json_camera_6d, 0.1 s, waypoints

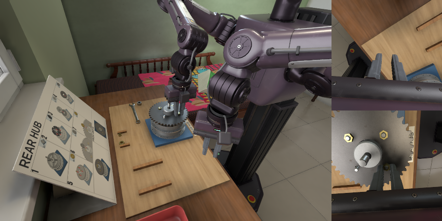R 52 7 677, -2 79 61, 94 -19 28, 12. L 128 117 480, -2 79 61, -96 -20 22, 19. Base. Camera 552, 2 -79 -61
{"right": {"position": [0.052, 0.007, 0.677], "rotation": [-0.333, -0.586, 0.739, 0.943, -0.188, 0.276], "gripper": 0.012}, "left": {"position": [0.128, 0.117, 0.480], "rotation": [-0.294, 0.582, -0.758, -0.955, -0.198, 0.218], "gripper": 0.019}, "base": [0.000, 0.000, 0.000]}

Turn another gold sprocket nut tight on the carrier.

{"right": {"position": [0.053, 0.008, 0.678], "rotation": [-0.452, -0.558, 0.696, 0.892, -0.263, 0.368], "gripper": 0.018}, "left": {"position": [0.128, 0.117, 0.481], "rotation": [-0.284, 0.585, -0.760, -0.959, -0.191, 0.212], "gripper": 0.019}, "base": [0.001, 0.000, 0.000]}
